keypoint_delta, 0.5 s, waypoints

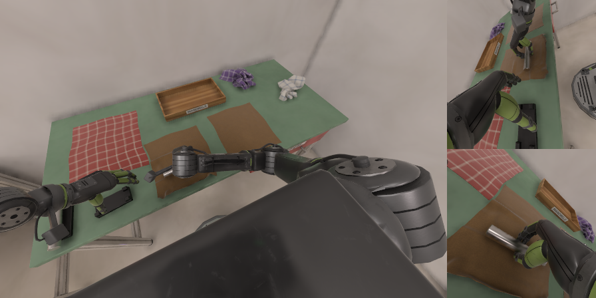R -162 562 269, 0 100 0, -43 0 90, 21, tips 15 28 124, 24 64 125, 7 65 125, -10 43 56, -22 42 50. L -335 491 130, 0 100 0, -57 0 -82, 96, tips 15 13 123, 21 -106 124, 4 -106 125, -13 -107 121, -28 -104 102. Base. Head -25 58. Camera 1428, 0 85 53, 100 0 0

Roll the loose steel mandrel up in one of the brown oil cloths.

R500500499505500491495501511t500495500i499507500m500506500r500498507l500498507 L500500500t500500500i500500500m500500500r501500500l500500500 B500500500 E501500
